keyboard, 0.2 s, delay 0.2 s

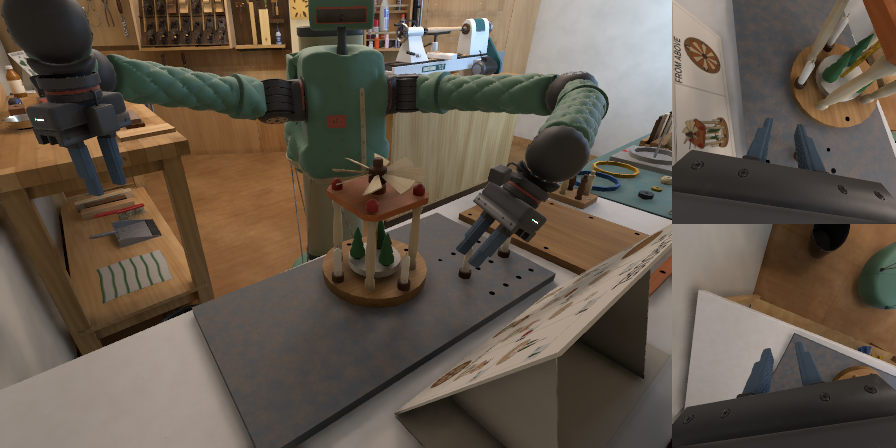R -350 217 514, 0 100 0, 33 0 94, 31. L 230 374 537, -56 82 -13, -22 0 98, 31. Camera 1287, -1 50 87, 100 2 0

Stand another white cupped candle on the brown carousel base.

L> d14 r1 w31 q11
